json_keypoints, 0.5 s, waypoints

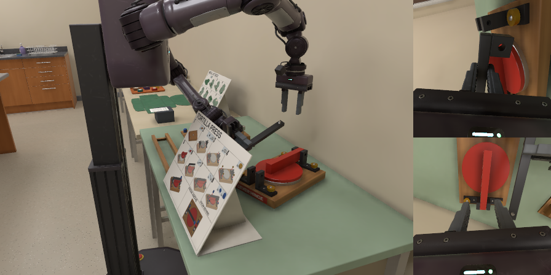R 543 -120 1098, -1 0 -100, -65 76 0, 42. L 407 -76 957, 48 -82 -30, 12 41 -91, 16. Base. Camera 118 -1068 1396, 13 92 -37, 99 -14 -2
{"right": {"points": [544.5, -119.9, 1218.0, 563.5, -144.1, 1097.9, 523.5, -96.9, 1098.1]}, "left": {"points": [348.6, 22.3, 993.5, 408.8, -69.0, 941.1, 404.5, -83.5, 973.3]}, "base": [0.0, 0.0, 0.000]}

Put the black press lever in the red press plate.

{"right": {"points": [544.5, -120.3, 1218.0, 563.4, -144.4, 1098.0, 523.4, -97.2, 1098.1]}, "left": {"points": [348.4, -19.3, 996.9, 408.3, -119.0, 965.7, 410.0, -122.2, 985.8]}, "base": [-0.1, -0.1, 0.000]}
